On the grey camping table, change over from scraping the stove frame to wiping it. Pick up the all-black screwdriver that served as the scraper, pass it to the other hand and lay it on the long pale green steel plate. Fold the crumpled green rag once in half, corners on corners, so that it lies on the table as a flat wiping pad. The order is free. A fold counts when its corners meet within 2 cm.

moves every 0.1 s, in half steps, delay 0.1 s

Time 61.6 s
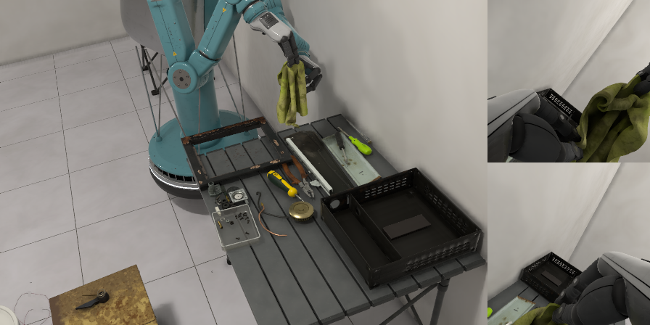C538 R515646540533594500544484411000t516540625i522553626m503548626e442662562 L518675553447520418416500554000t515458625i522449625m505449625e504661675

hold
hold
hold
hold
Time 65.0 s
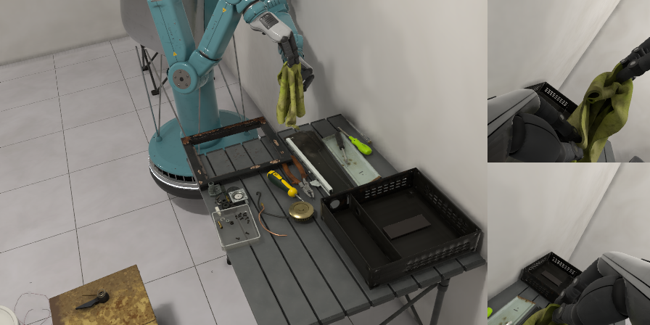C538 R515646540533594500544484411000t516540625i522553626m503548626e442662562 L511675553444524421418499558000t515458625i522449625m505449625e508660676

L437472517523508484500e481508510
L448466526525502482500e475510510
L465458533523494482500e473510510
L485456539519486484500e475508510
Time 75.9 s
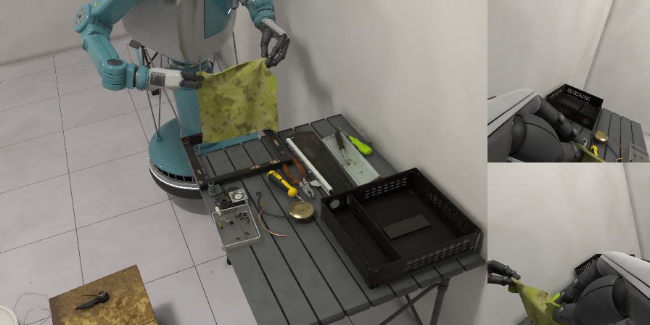C538 R450659549568547556569484429000t517541625i522552626m504546624e371633603 L499659567461556426411500546000t514458624i522449626m505449626e497664680

R502520500498500502500 L490506523
R504528498498500502500e497500490 L487510531502500498500
R508534497498500502500e488492481 L483510538504500498500
R510536495498500504500e486490475 L483512538
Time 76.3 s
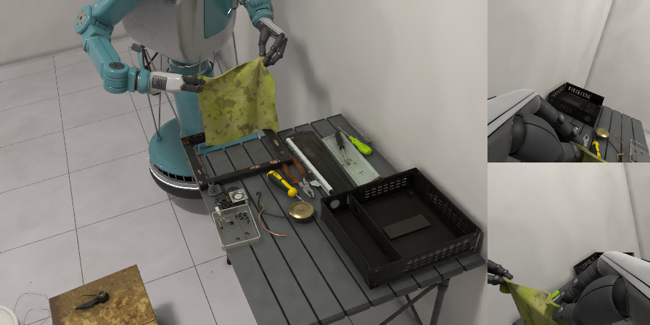C538 R451663549568548556569485429000t517541625i522552626m504546624e372634602 L497660571462557427411500546000t514458624i522449626m505449626e496664684

R515538487e489496465 L490516523502502500500
R516536479498500502500e492502458 L498520504
R517536466e502514454 L506522481498500502500
R519534458e512524455 L511526467496500502500
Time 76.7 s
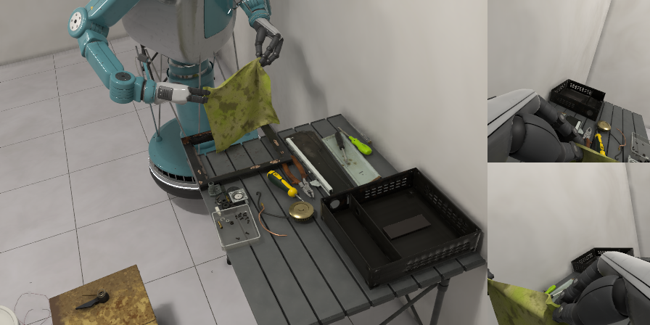C538 R454671547567550555569485429000t517541625i522552626m504546624e370633595 L495663576462558428412500547000t514458624i522449626m505449626e495665690

R520534454e518530456 L515528459494500502500
R520536452e522530454 L517532458494500502500
R522536454e524530456 L519536458496500502500
R520536456e527528458 L517538460496500502500
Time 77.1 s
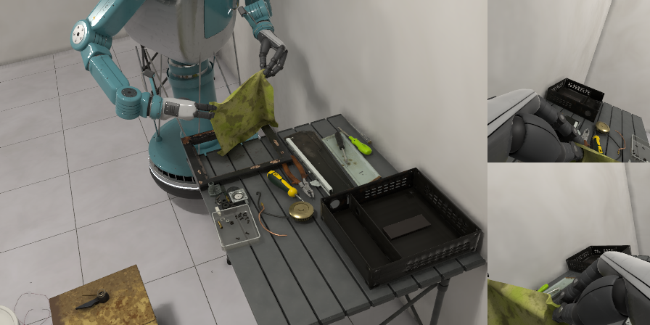C538 R458679537567550555569485429000t517541625i522552626m504546624e373639585 L498669568461555426412500547000t514458624i522449626m505449626e495665685

R517538458e527526462 L517544462496500502500
R515540465e527522468 L515546467496500502500
R512536471 L514544473496498502500
R508532477 L512536479496498502500
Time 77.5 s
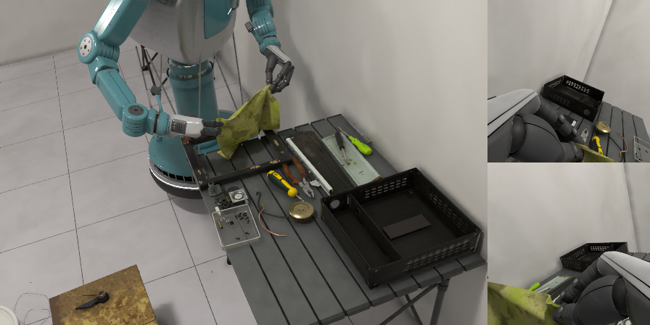C538 R462686529567550555569485430000t517541625i522552626m504546624e379645576 L501678560459552425412499547000t514458624i522449626m505449626e496664680

R507524483 L507528485e505498490
R503514490 L505518490498500500500e511498493
R502506496
R500502500
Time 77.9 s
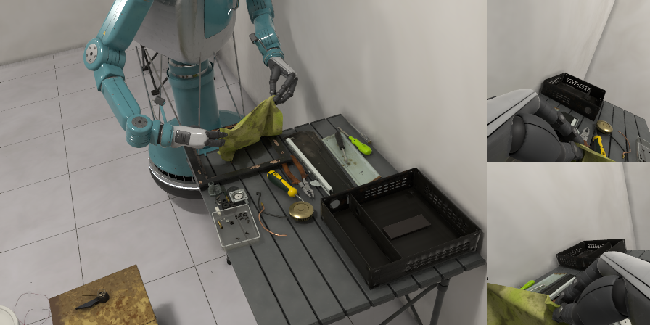C538 R463692525567550555569485430000t517541625i522552626m504546624e383648573 L503684556459550424412499547000t514458624i522449626m505449626e497663677

L500500500
hold
hold
hold
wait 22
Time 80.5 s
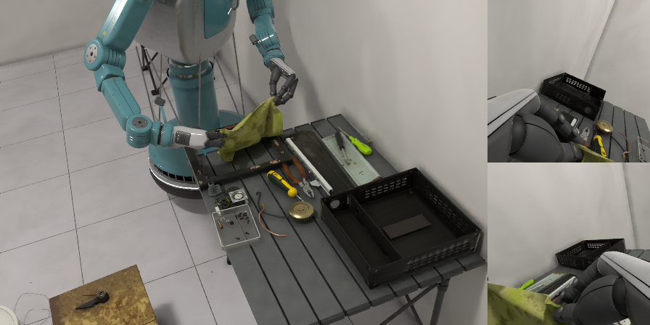C538 R463692525567550555569485429000t517541625i522552626m504546624e383648573 L503685556459550424412500547000t513457624i522450625m505448626e497663677

hold
hold
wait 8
R498506502 L500506502
R495514506498500500500 L500514502502500498500
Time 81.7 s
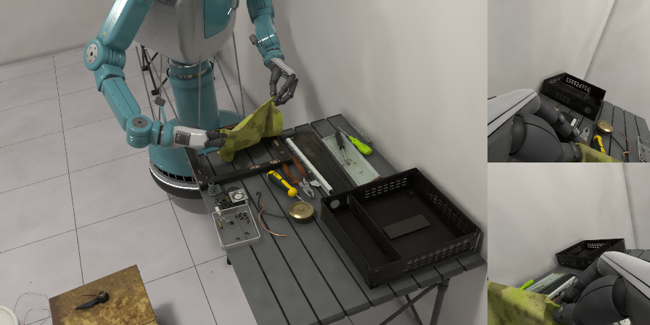C538 R463692525567550555569485429000t517541625i522552626m504546624e383648573 L503685556459550424412500547000t513457624i522450625m505448626e497663677

R491526515498500502500 L498526504504498498500e502500500
R488536521498500504500 L497536506506498498500e506498501
R484546527496500504500 L495544512510498495500e498500504
R481550536496500504500 L494546519512498495500
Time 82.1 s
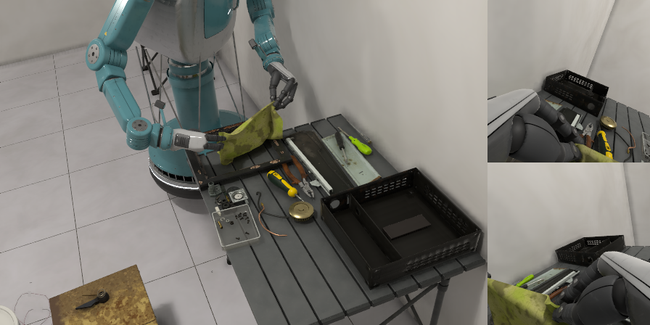C538 R461697528566552555569485430000t517541625i522552626m504546624e384649575 L502690557461553425411500546000t513457624i522450625m505448626e497663678

R479548542496500504500 L490546525511498493500
R480544544496500504500 L489544531511498493500
R481538542496500504500 L489538531512498495500
R483532538496500504500 L490532527512498495500
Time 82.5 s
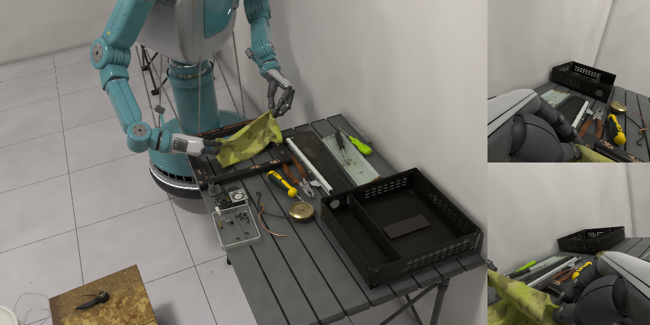C538 R457707536565555553570485430000t517541625i522552626m504546624e385650582 L501699562464560429411500545000t513457624i522450625m505448626e494664680

R488522527e493496515 L494522519508498495500
R493514517498500502500e490494503 L495514512504500498500
R497506506 L499506506502500500500
L498502502
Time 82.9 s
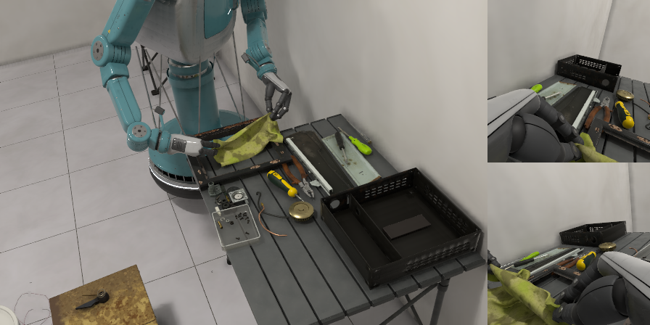C538 R455712542564557551570485430000t517541625i522552626m504546624e384649586 L499705567467565432410500544000t513457624i522450625m505448626e491665683

hold
hold
hold
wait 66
R500502502498500500500 L500502502502502496500
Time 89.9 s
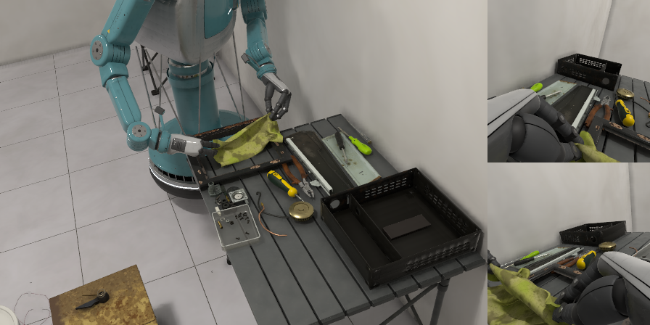C538 R455712542564557552570485430000t517541625i522552626m504546624e384649586 L499705567467565432410500544000t513457624i522450625m505448626e491665683

R500504504496502500500e496496504 L501502506503504492500
R501506508492506501500e493494511 L499506510505506484500
R503508512486508501500e494494521 L499508514506510477500
R503512516482508502500e498496528 L498512518510514471500
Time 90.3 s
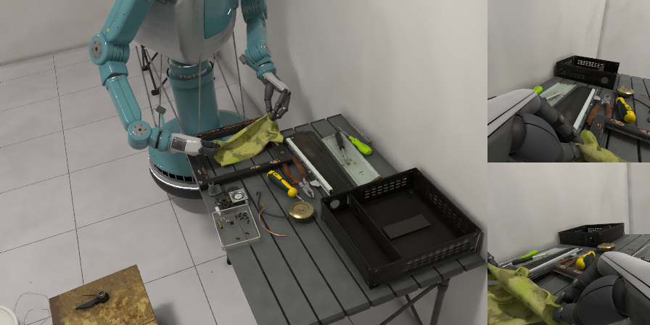C538 R455713543565560547568483429000t517541625i522552626m504546624e383649587 L499706569470570435412506547000t513457624i522450625m505448626e491665684

R506512518480510500500e501496532 L498512520509514467500
R503512516482510500500 L496512518509514469500
R503510514484508501500 L497512516508512475500
R503508510488506501500 L501508512506508481500
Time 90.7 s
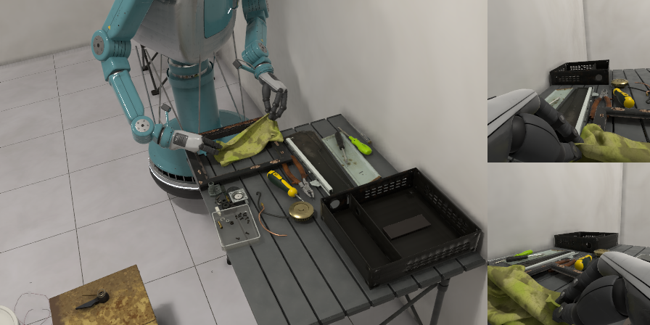C538 R456716546567566533563473427000t517541625i522552626m504546624e384648595 L499709573481580443421522557000t513457624i522450625m505448626e493665687

L499504508503506488500
R500502502498502500500
hold
hold
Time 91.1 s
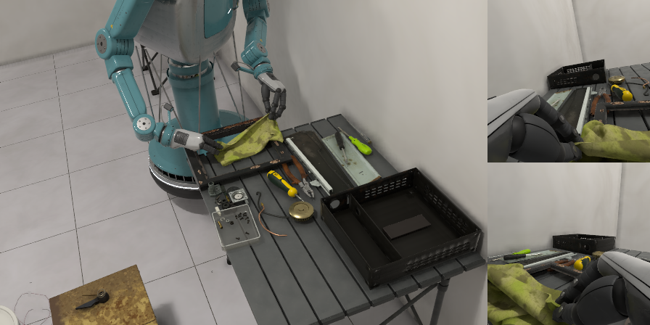C538 R456717547568567530562471427000t517541625i522552626m504546624e385649597 L499710574484582445424526560000t513457624i522450625m505448626e493665687

hold
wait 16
Le512500499
Le532496495
L500500500e551490490
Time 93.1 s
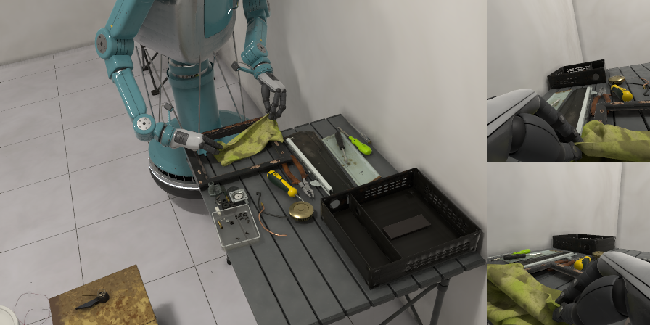C538 R456717547568567530562471427000t517541625i522552626m504546624e385649598 L499710574484582445424526559000t513457624i522450625m505448626e496665687

Le561484485
Le563482481
Le560478479
Le558476475
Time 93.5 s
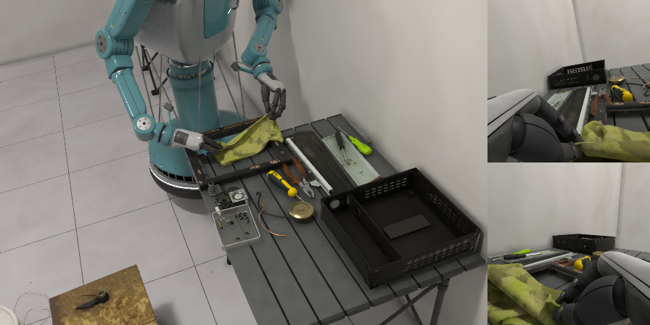C538 R456717547568567530562471427000t517541625i522552626m504546624e385649598 L499710574484582444424526559000t513457624i522450625m505448626e505662685

R502496498 L500496500e544480478
R502500500 L498504500500500502500
hold
hold
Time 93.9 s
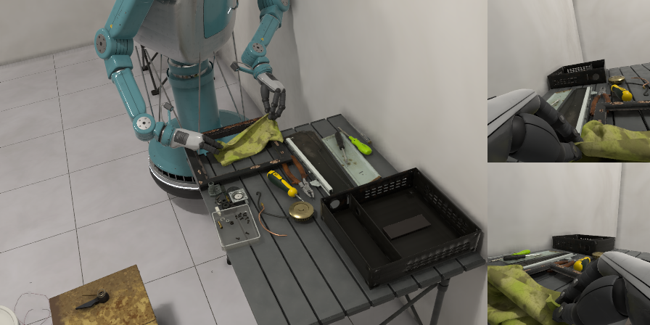C538 R456717547568567530562471427000t517541625i522552626m504546624e384649598 L498710574484582444423525559000t513457624i522450625m505448626e509661683

hold
hold
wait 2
Le490504505
Le475510510
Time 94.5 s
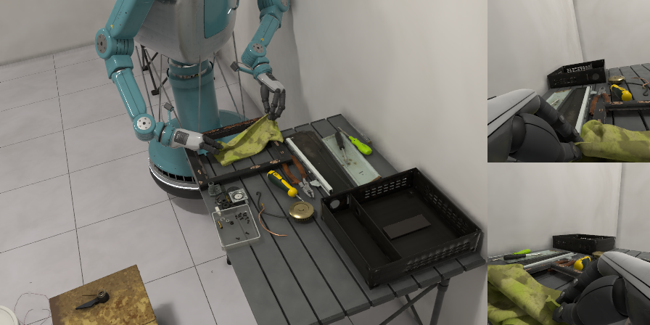C538 R456717547568567530562471427000t517541625i522552626m504546624e385649598 L498710574484582444423525559000t513457624i522450625m505448626e509661684

Le461514513
Le463512511
hold
hold
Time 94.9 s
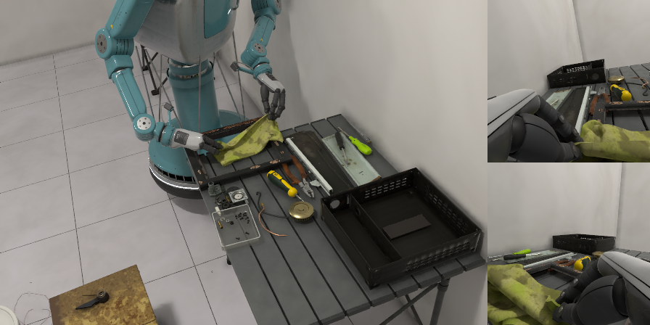C538 R456717547568567530562471427000t517541625i522552626m504546624e385649598 L498710574484582444423525559000t513457624i522450625m505448626e502663686

hold
hold
L498500500e488504503
L498498498e468508505
Le451510508
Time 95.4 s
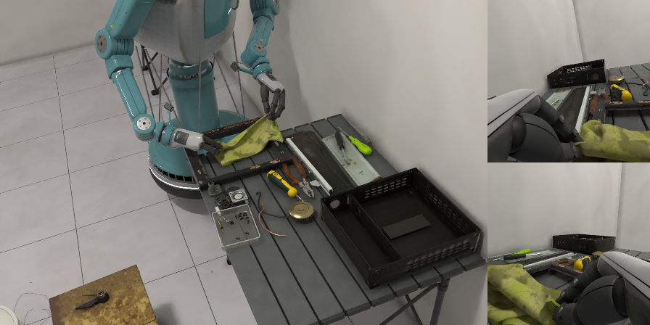C538 R456717547568567530562471427000t517541625i522552626m504546624e385649598 L498710574484582444423525559000t513457624i522450625m505448626e501664686

L500500500e447508509
L502502502e462506505
Le482502504
hold
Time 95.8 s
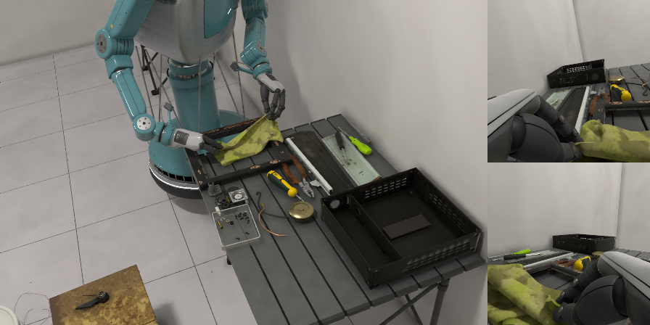C538 R456717547568567530562471427000t517541625i522552626m504546624e385649598 L498710574484582445423525559000t513457624i522450625m505448626e492665688

hold
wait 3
R502492498502500500500 L500492500498500502500
R503480494504498500500e479486484 L502482498497498506500
R505462490508498499500e463474469 L504466496495496512500
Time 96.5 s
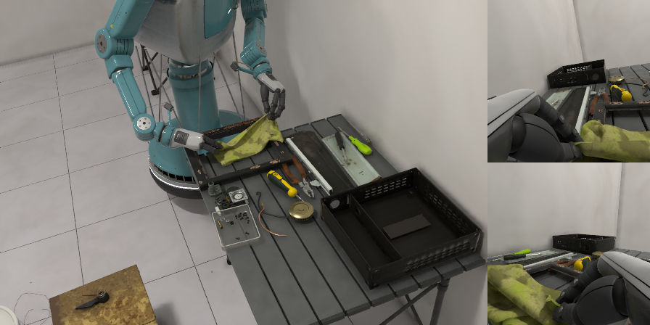C538 R456716547568567530562471427000t517541625i522552626m504546624e384648598 L498709574483581444423525559000t513457624i522450625m505448626e491665688

R507448483512496499500e459468463 L506452496494496519500
R508432479514496499500e461466463 L508438495492494523500
R510424477516496499500e463464461 L507432493490492525500
R512420477518494498500 L507428491488492527500
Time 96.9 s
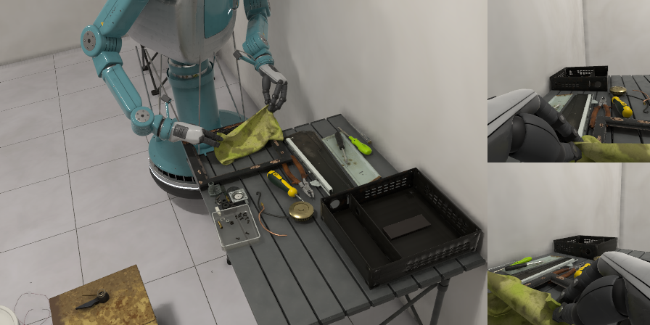C538 R458704543567564538564477426000t517541625i522552626m504546624e374640588 L499698573474575439418516554000t513457624i522450625m505448626e495665689

R512420477518494498500 L507428493488494527500
R514418477516492499500 L506428496488494523500
R516418479512488499500 L506428496488492519500e506498498
R520418478506482501500 L506430496489492515500
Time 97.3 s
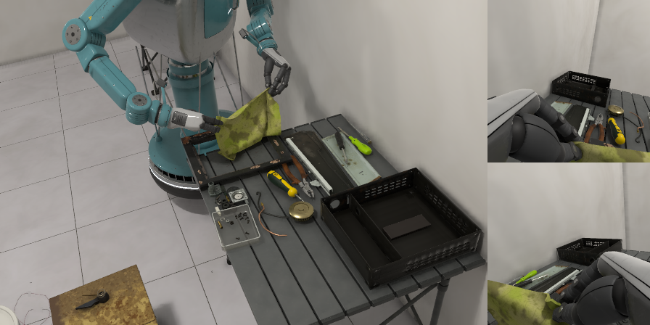C538 R460689539565559548567485427000t517541625i522552626m504546624e369633579 L500684571466565432414507550000t513457624i522450625m505448626e497665689

R522418478504480504500 L508430497489492511500
R522420478504478504500e493448420 L506430498487492511500
R524422478504478504500e501450422 L504432498487492511500
R530432473504478504500e515462420 L506442498489492511500
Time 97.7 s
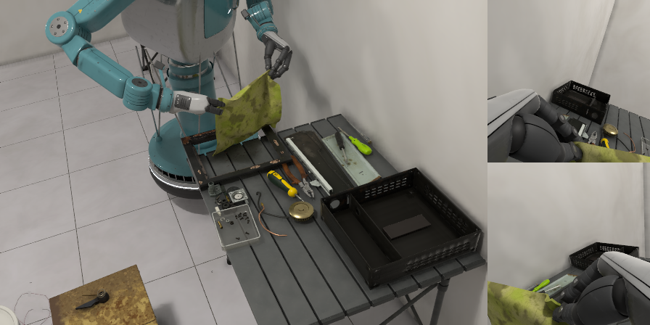C538 R464671535556558559577490437000t517542625i522552626m504546624e366623564 L501669571464556425410502544000t513457624i522450625m505448626e496665688

R537444467502478502500e529474417 L504452500491494509500
R551464462500476502500 L504468500494496504500
R565478458496474502500 L504480500
R573490458494472502500 L502490500
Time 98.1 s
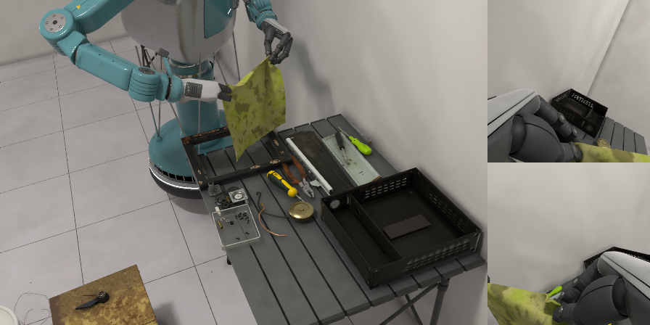C538 R472660529544558568586493450000t517542625i522552626m504546624e372616546 L502658570465548420408500540000t513457624i522450625m505448626e495665686

R577498461494472502500 L502496500
R570500472494478502500e583476419
R559500481496482500500e571470438
R553500485496484500500
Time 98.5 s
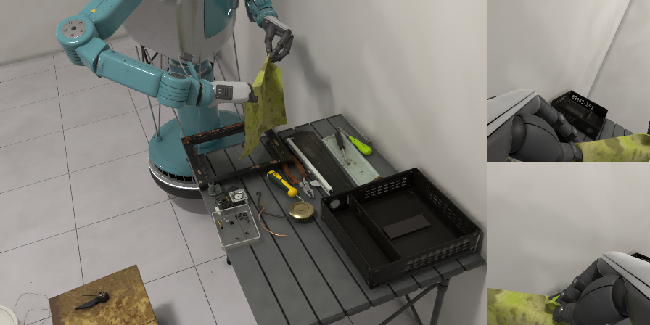C538 R486659522529561574595493468000t517542625i522552626m504546624e389614526 L503657570465548420408500540000t513457624i522450625m505448626e495665685

R549502486496484500500
R545502490496486500500e555526481
R546500494496488500500e552548494
R540500497498488500500e548546498
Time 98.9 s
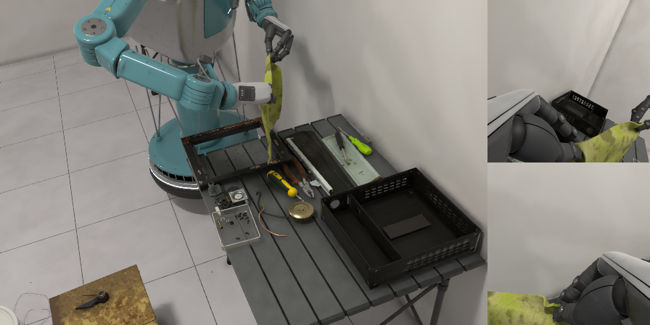C538 R496659519520563575598493480000t517542625i522552626m504546624e402613519 L502657570465548420408500540000t513457624i522450625m505448626e495665685

R532500499498490500500
R518500500
hold
hold
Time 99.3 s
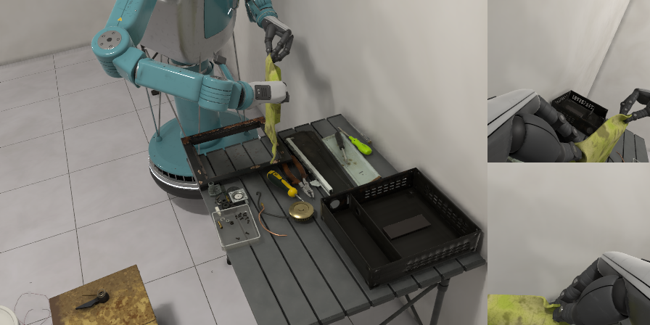C538 R502659519514564576599493487000t517542625i522552626m504546624e410620518 L502657570465548420408500540000t513457624i522450625m505448626e495665685

hold
hold
hold
hold
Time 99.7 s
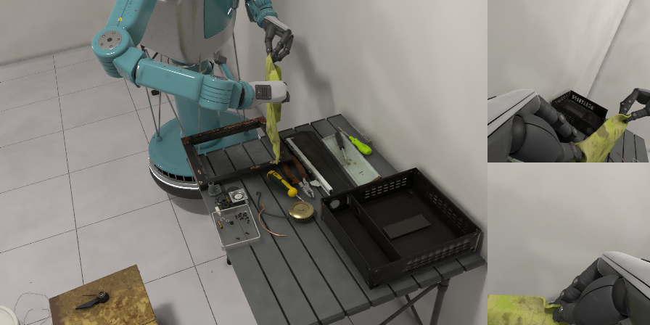C538 R503659519515564575599493487000t517542625i522552626m504546624e410620518 L502657570465548420408500540000t513457624i522450625m505448626e495665685

hold
hold
hold
hold
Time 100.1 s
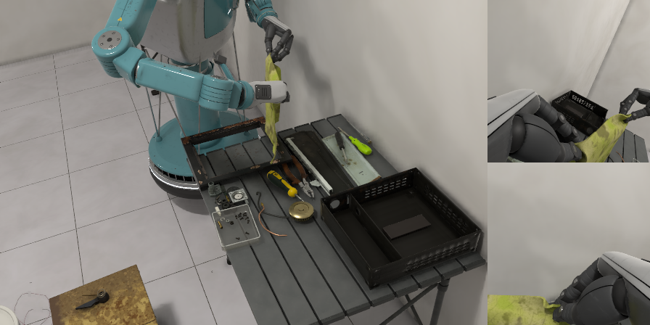C538 R503659519515564575599493487000t517542625i522552626m504546624e410620518 L502657570465548420408500540000t513457624i522450625m505448626e495665685

hold
hold
hold
hold
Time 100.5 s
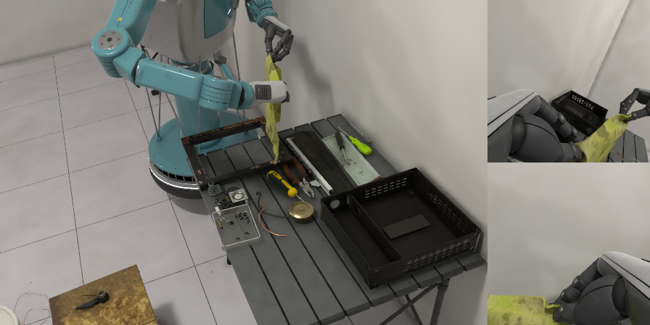C538 R503659519515564575599493487000t517542625i522552626m504546624e410620518 L502657570465548420408500540000t513457624i522450625m505448626e495665685

hold
hold
hold
hold
